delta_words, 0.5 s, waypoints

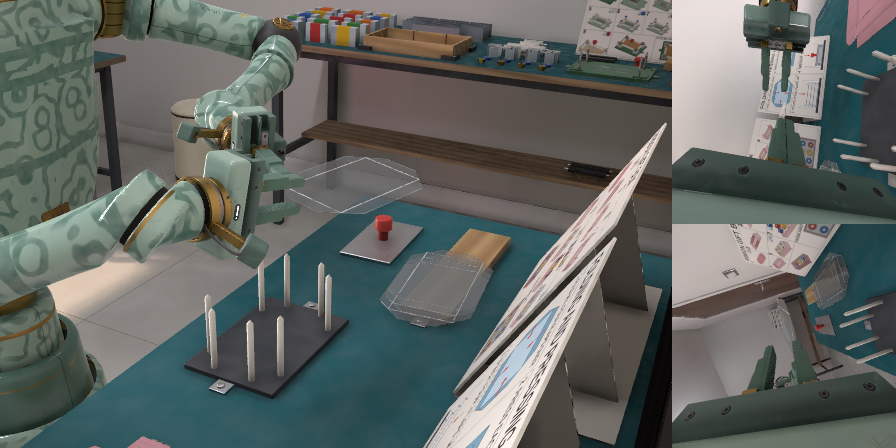R -48 347 865, 65 17 74, -16 98 -9, 24. L -65 364 968, 48 11 -87, -9 99 7, 0. Base. Camera 583, 1 41 91, 100 -2 0

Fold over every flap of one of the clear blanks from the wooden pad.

R right 38 down 26 away 44 tipaway 8 tipright 5 L right 0 B500499500
